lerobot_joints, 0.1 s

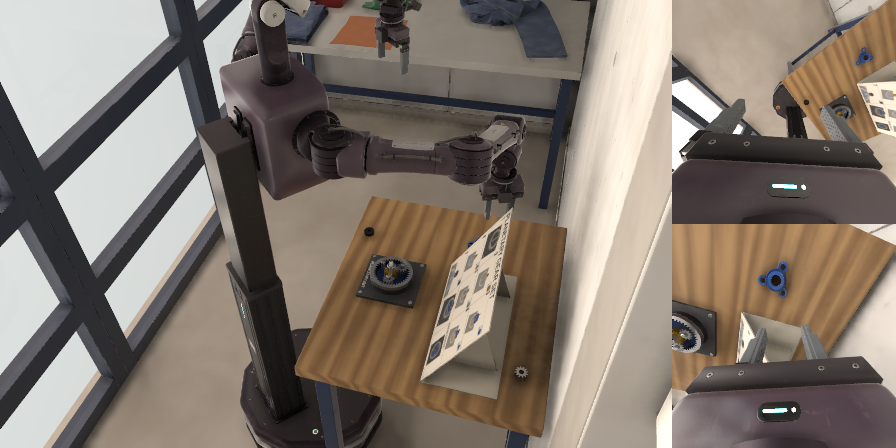R joints 90 43 -109 78 -71 4 62, 542 -284 183, -1 0 -100, 90 -44 -1, 49. L joints 144 27 -129 98 -75 45 151, 485 162 480, 0 0 -100, 0 -100 0, 110. Torso joints 915. Base. Camera -434 -1273 1428, 31 66 -68, 87 -49 -7
{"right_j1.pos": 90.2, "right_j2.pos": 42.9, "right_j3.pos": -109.5, "right_j4.pos": 78.1, "right_j5.pos": -71.4, "right_j6.pos": 4.4, "right_j7.pos": 62.1, "right_grip.pos": 45, "left_j1.pos": 144.2, "left_j2.pos": 26.6, "left_j3.pos": -128.6, "left_j4.pos": 98.2, "left_j5.pos": -75.0, "left_j6.pos": 44.8, "left_j7.pos": 151.0, "left_grip.pos": 100, "t1.pos": 915.5, "forward.pos": 0.0, "left.pos": 0.0, "turn_left.pos": 0.0}

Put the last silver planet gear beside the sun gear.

{"right_j1.pos": 87.6, "right_j2.pos": 36.2, "right_j3.pos": -111.2, "right_j4.pos": 61.3, "right_j5.pos": -69.0, "right_j6.pos": 8.8, "right_j7.pos": 52.5, "right_grip.pos": 45, "left_j1.pos": 144.3, "left_j2.pos": 26.7, "left_j3.pos": -128.6, "left_j4.pos": 98.2, "left_j5.pos": -75.0, "left_j6.pos": 44.8, "left_j7.pos": 151.0, "left_grip.pos": 100, "t1.pos": 915.4, "forward.pos": 0.1, "left.pos": 0.0, "turn_left.pos": 0.0}
